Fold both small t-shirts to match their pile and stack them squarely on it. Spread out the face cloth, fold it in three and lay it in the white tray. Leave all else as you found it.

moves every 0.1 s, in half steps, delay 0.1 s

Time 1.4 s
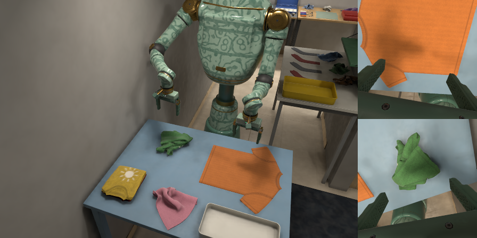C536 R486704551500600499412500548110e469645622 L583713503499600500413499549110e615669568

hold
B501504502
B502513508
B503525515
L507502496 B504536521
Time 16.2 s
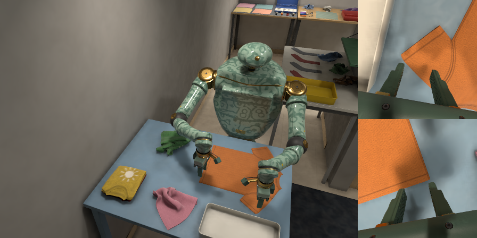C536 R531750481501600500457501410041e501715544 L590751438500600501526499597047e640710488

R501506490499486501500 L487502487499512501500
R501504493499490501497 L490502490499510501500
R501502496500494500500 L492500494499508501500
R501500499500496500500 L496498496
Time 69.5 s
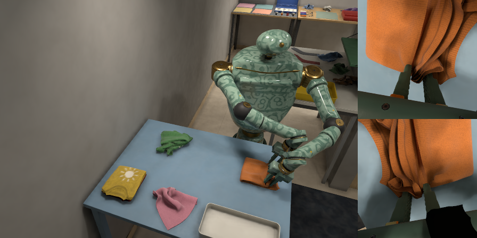C536 R625756500464593506413464532022e580682520 L610755469463592514586539468022e688696505

R517500494494500489500 L518502493494500489500
R521502493493500484500 L521500493494500486500
R523502492493500482500 L524500493494500483500
R523502492493500482500 L523502492494500483500
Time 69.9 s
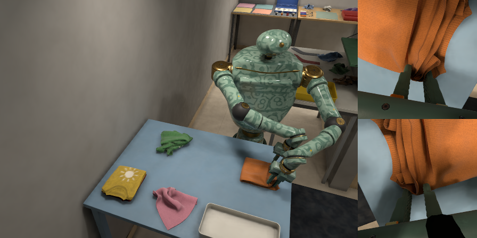C536 R629756499473596502410474534022e578683519 L614756468472595510590530467022e689694504

R524502490493500482500 L523502492493500482500
R523502492492500483500 L523500492493500482500
R520500494493500484500 L520500494493500484500
R513500496494500486500 L514500494494500486500
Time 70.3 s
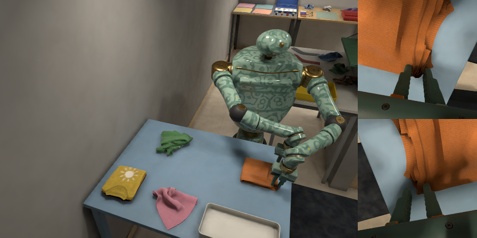C536 R634756497486599497407488535022e575684519 L619756466485599506593516466022e687691503

R509500497497500489500 L510498496496500487500
R504494499497500491500 L503494500496500490500
R500488500499500493503 L500490503497500491503
R499480501500500494500 L499482501499500493500
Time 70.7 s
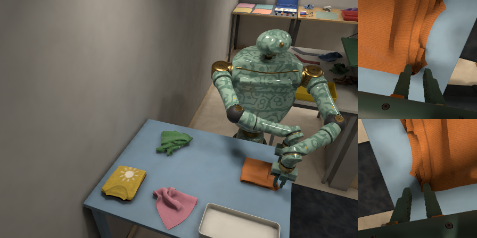C536 R636756496494600495406496535022e572685519 L621756465493600502594507466022e686689502

R497476503501500496500 L499474501497500494503
R496472501501500496503 L499470501497502494500
R496470501501500496505 L499470501497502494500
R494472503 L497472503499500496500
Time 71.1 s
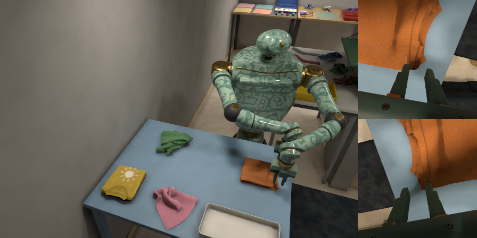C536 R635749496498600496406500535030e567682517 L621750465499600500594501465028e684685501

R491476503501500499500 L496476501500500497504
R489480506 L490482504e492482497
R482484507503500500504 L483484508
R470486510 L474484511
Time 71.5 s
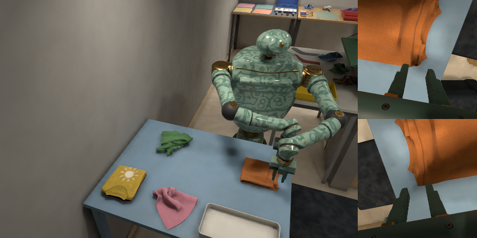C536 R633746497499600497406500535034e565680517 L619746466500600500594500465032e683682500

R462488512501500499500 L466486514500500500504
R455488517501500499500 L457488517
R452488519503500500504 L453488518
R450488518503500500500e449498505 L453488518
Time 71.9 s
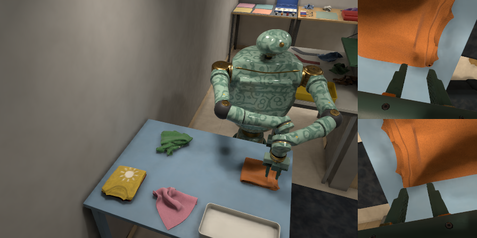C536 R624743500500600498406501535038e555677516 L611743469500600500594500465036e677680500

R450490518503500500500 L455488519500500500504
R455492517 L459490518
R462492515503500500500 L463492517
R474494511 L474494511
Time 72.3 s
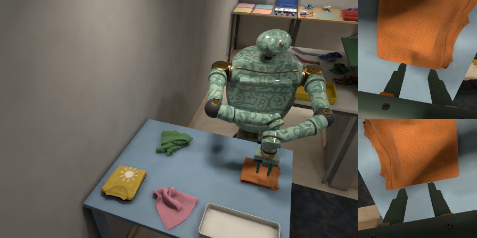C536 R613741503500600499406500535038e544676518 L601741473500600500594500465040e669679500

R483496506501500501503 L483496506
R491498503 L491498503
R497500503500500500500
hold
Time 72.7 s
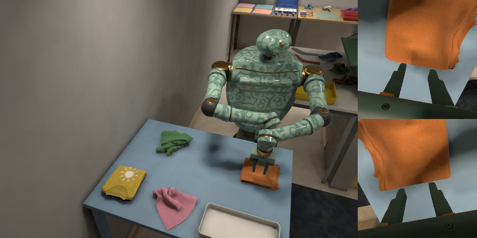C536 R610740504500600500406500535041e540675519 L598740474500600500594500465040e665678501

hold
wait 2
R496502501 L496502504
R491504503499500499500 L493504507499500499500
R484508504 L487508510
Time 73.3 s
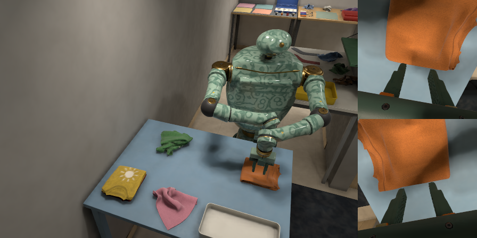C536 R609741505500600500406500535041e539675519 L597741474500600500594500465040e665679501

R477512505499500496500 L480512514499500496500
R470516507499500496500 L477516517499500496500
R467518507499500496497 L473518518499500496500
R467520507497500494500 L473520518497500494500
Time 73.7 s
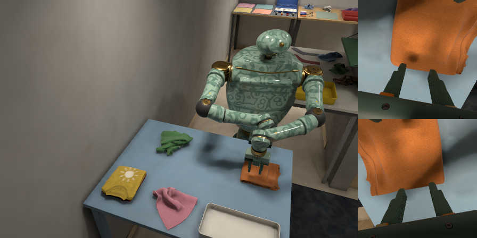C536 R604744505503600499406503535041e533678521 L593744477503600499594497465040e660680502

R466522508497500494500 L473520518497500494500
R467524507499500496500 L473522518499500496500
R472522505 L477524517497500497497
R479522507500500497500 L483522514497500497497
